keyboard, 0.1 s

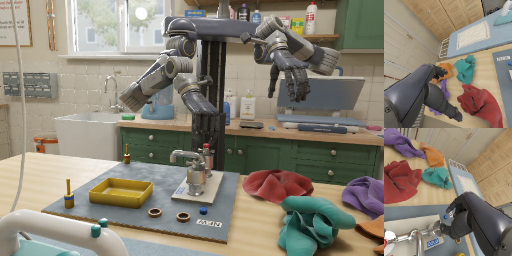R 44 172 748, 0 100 -1, 64 -1 -77, 17, tips 15 24 124, 15 70 125, 6 43 74, -10 40 66, -21 39 60. L 266 42 783, 0 100 0, -28 0 96, 96, tips 15 12 123, 21 -106 124, 4 -106 125, -13 -107 122, -28 -104 102. Base. Camera 352, 0 18 98, 100 -3 0

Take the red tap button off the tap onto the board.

R> d2 f2 w22 e2 x1
